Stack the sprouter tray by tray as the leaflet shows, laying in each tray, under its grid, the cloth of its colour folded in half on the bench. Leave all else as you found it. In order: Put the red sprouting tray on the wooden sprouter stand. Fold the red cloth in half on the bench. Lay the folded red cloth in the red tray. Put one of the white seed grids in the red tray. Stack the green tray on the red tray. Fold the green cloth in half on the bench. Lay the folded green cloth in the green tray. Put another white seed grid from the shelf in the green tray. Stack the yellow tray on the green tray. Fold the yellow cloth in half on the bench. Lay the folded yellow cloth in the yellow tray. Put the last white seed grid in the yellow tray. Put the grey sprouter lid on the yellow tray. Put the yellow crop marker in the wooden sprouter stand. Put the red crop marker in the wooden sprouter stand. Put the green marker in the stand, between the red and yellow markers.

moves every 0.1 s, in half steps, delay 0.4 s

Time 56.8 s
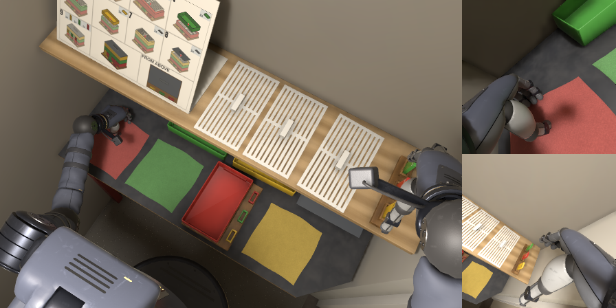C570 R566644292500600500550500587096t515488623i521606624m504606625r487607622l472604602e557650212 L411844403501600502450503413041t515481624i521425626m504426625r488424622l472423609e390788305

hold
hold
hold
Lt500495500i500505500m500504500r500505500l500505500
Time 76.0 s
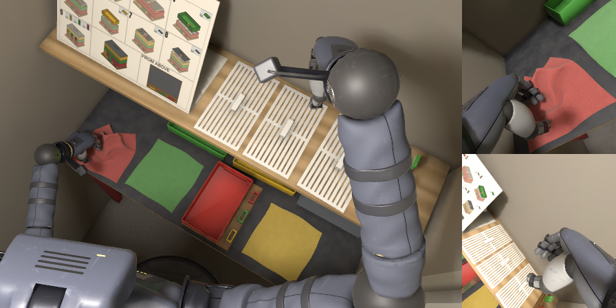C570 R537644334500600500513500599037t515521624i521573626m504573625r488574622l473576609e558650255 L389838375499600499450499413037t515479624i521427626m504427626r487427622l472425609e375790277

hold
hold
hold
R502500498
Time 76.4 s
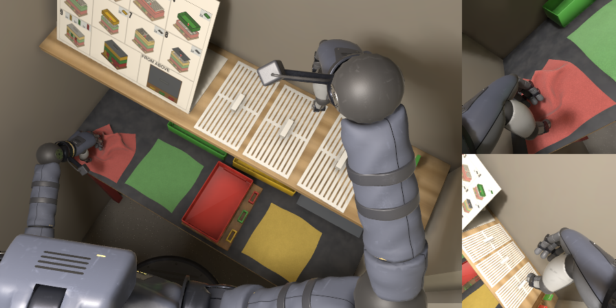C570 R538644332500600500514500599037t515521624i521573626m504573625r488574622l473576609e559650255 L390838375499600499449499414037t515479624i521427626m504427626r487427622l472425609e375790278

R503502493502498498500e500500488
R504504487501498496500e501498478
R503506481503496493500e502498469
R507510479503494493500e503502463
R511514476503494493500e504504455
R512518474503494493500e505506449
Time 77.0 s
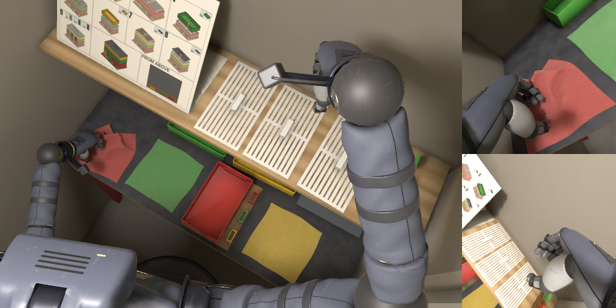C570 R539645332501600501513499599038t515521624i521573626m504573625r488574622l473576609e559650253 L390838376499600499449499414037t515479624i521427626m504427626r487427622l472425609e375790278

R514526470505492493500e504510441
R513532466503490495500e505514437
R515538463504490497500e505518435
R515546463504490501500e506524432
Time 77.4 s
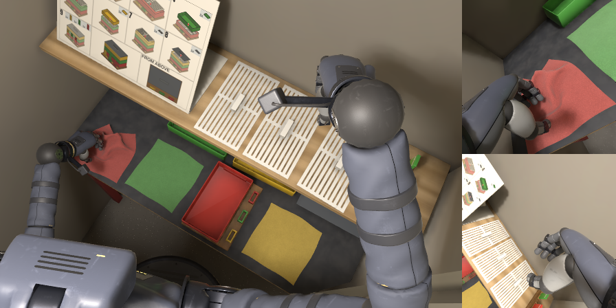C570 R540647328505600503510497599038t515521624i521573626m504573625r488574622l473576609e559650246 L390838375499600499449499414037t515479624i521427626m504427626r487427622l472425609e375790278

R513554464505488503500e506532430
R509560464503486506500e506536432
R505564465503484510500e509542436
R497568466506484511500e509548438
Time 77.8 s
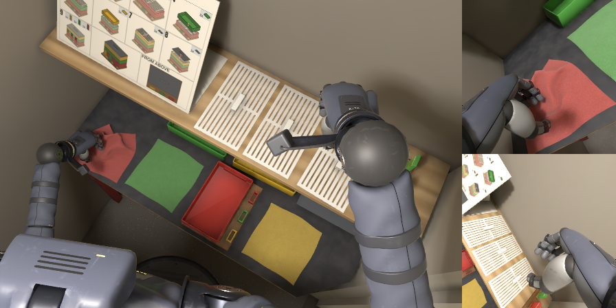C570 R544655320509599507502493600038t515521624i521573626m504573625r488574622l473576609e560653233 L390838375499600499449499414037t515479624i521427626m504427626r487427622l472425609e375790278

R490572469506482513500e508552442
R482572472507480517500e509554448
R475568477509480519500e510558456
R467564479509480519500e511558462
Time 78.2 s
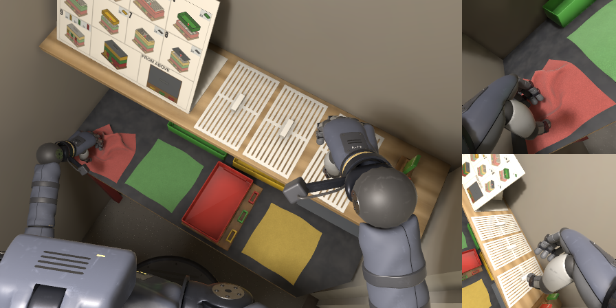C570 R545668313502599511492489599038t515521624i521573626m504573625r488574622l473576609e562661218 L390838375499600499449499414037t515479624i521427626m504427626r487427622l472425609e375790278

R461560481509480519500e510556468
R455554484509482519500e508554475
R453548484509482519500e509554480
R452540487509482519500e510550486
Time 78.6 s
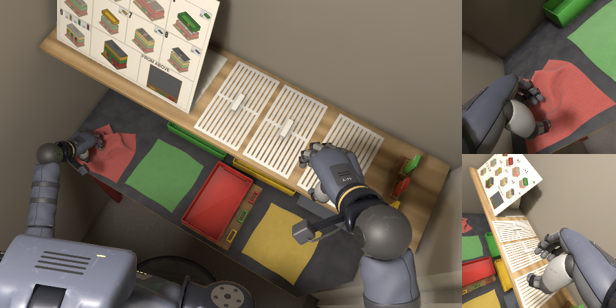C570 R540683307488598516479481596038t515521624i521573626m504573625r488574622l473576609e564673207 L390838375499600499449499414037t515479624i521427626m504427626r487427622l472425609e375790278

R454534488509484517500e509544491
R458528490506486513500e507534495
R464520491506488511500
R471516492505490509500
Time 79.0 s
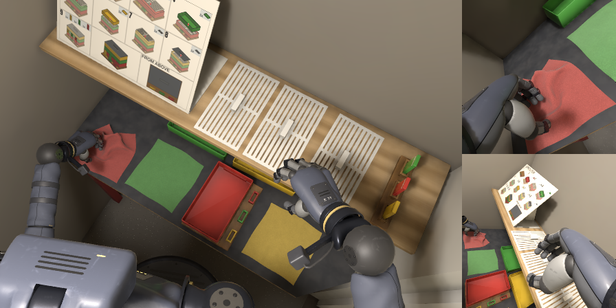C570 R530694304471594520469471591038t515521624i521573626m504573625r488574622l473576609e566685201 L390838375499600499449499414037t515479624i521427626m504427626r487427622l472425609e375790278

R477510493503494508500
R485506496503496504500
hold
hold
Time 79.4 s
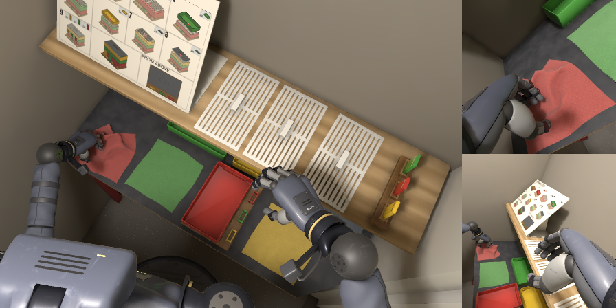C570 R521700302460589521464463586038t515521624i521573626m504573625r488574622l473576609e568693200 L390838375499600499449499414037t515479624i521427626m504427626r487427622l472425609e375790278

R496500503492498501500e513500520
R491502507486494500500e528500540
R486506514478490501500e540500567
R481510519472488500500e545496587
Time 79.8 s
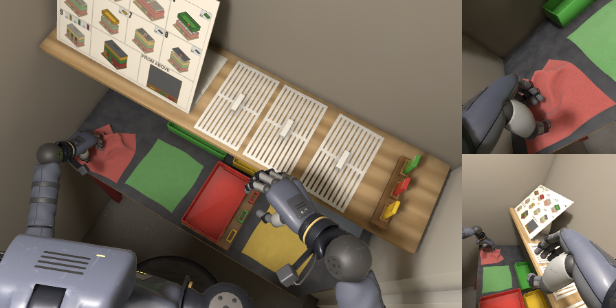C570 R518701301457588522462461584038t515521624i521573626m504573625r488574622l473576609e568695199 L390838375499600499449499414037t515479624i521427626m504427626r487427622l472425609e375790278

R477518520469488498500e544502595
R476522518469488498500
R478524513470486500500
R480526513472486502500
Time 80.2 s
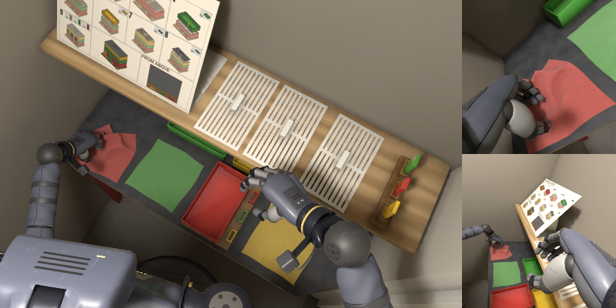C570 R516701302456589512459469586038t515521624i521573626m504573625r488574622l473576609e573695207 L390838375499600499449499414037t515479624i521427626m504427626r487427622l472425609e375790278

R480530513472488502500e522616652
R478536515470490500500e502602641
R471544512476490501500e492564588
R467556507486492504500e494530527
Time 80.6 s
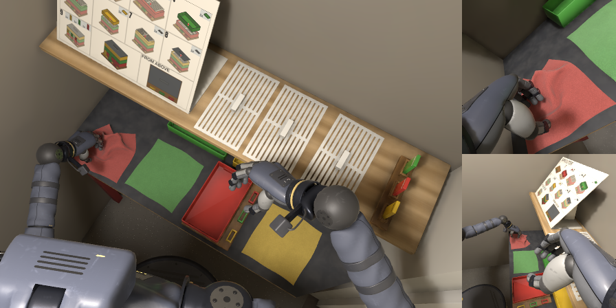C570 R510706305457589483449491586038t515521624i521573626m504573625r488574622l473576609e582699229 L390838375499600499449499414037t515479624i521427626m504427626r487427622l472425609e375790278

R470570500497496507500
R475580496505500509500
R485560496
hold
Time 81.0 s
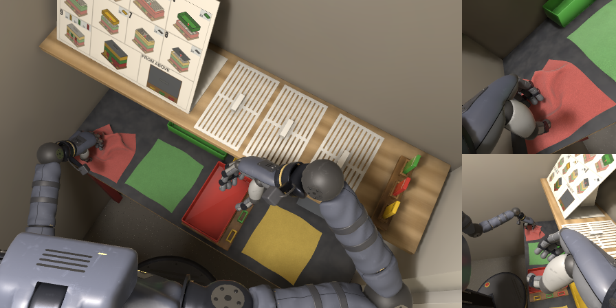C570 R505715307457583464443506582038t515521624i521573626m504573625r488574622l473576609e584719255 L390838376499600499449499414037t515479624i521427626m504427626r487427622l472425609e375790278

hold
hold
R500500500
hold
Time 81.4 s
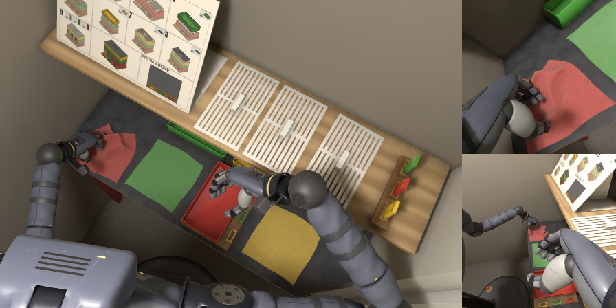C570 R501728307454581464442503582038t515521624i521573626m504573625r488574622l473576609e585717247 L390838375499600499449499414037t515479624i521427626m504427626r487427622l472425609e375790278

R498514498502500502500
R490550499505502505500
R484582498507502507500
R481592497507502507500
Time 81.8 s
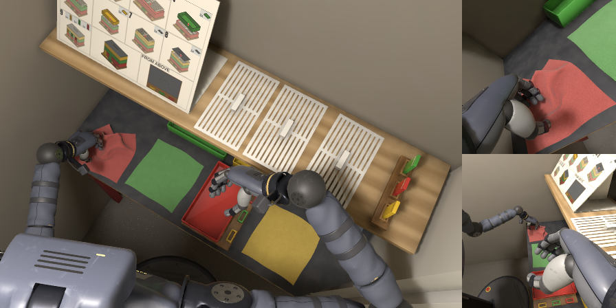C570 R501728307454581465442502582038t515521624i521573626m504573625r488574622l473576609e585717246 L390838376499600499449499414037t515479624i521427626m504427626r487427622l472425609e375790278

R483592496507502509500
R484594498507504509500
R484594498507504507500
R481592497507502507500
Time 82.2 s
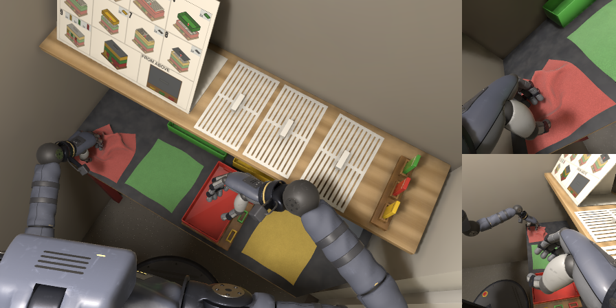C570 R498741307450581468443497582038t515521624i521573626m504573625r488574622l473576609e585709240 L390838375499600499449499414037t515479624i521427626m504427626r487427622l472425609e375790278

R479592497509502507500
R475592497509502507500
R472590500509502509500
R464584503510504511500
